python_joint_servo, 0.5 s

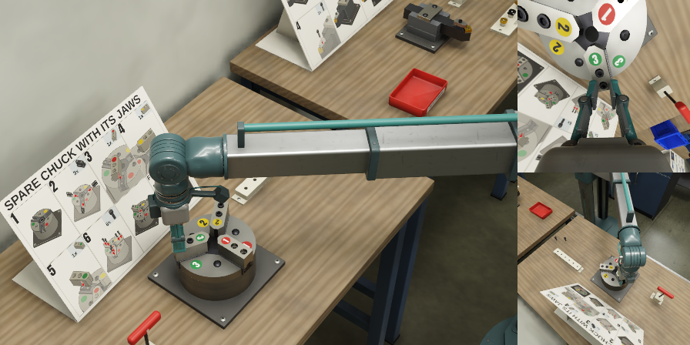R joints 49 91 239 235 0 -91 -7, 668 -701 143, 0 0 -100, 67 75 0, 20. Torso joints 687. Base. Camera 1376 56 1390, -55 -43 -72, -61 79 -1
arm.servo_j([0.848, 1.585, 0.239, 0.235, -0.001, -1.584, -0.118])
arm.gripper.move(0.020)
torso.move(0.687)
base.move(0.000, 0.000, 0.000)

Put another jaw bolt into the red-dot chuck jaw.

arm.servo_j([0.856, 1.607, 0.233, 0.229, -0.001, -1.605, -0.109])
arm.gripper.move(0.028)
